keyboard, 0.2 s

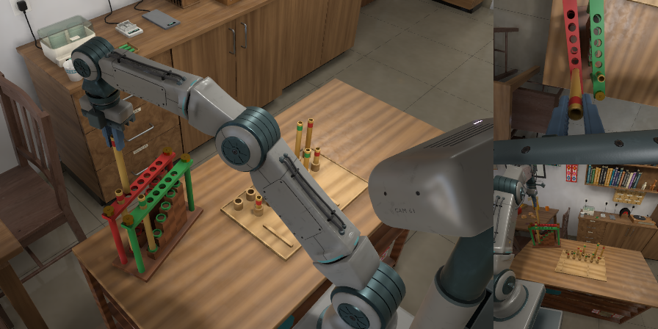R -303 719 824, -1 100 2, 88 2 -47, 16. Base. Camera 1119, 0 69 72, 100 0 0

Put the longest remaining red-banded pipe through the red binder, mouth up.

> f9 s1 x6
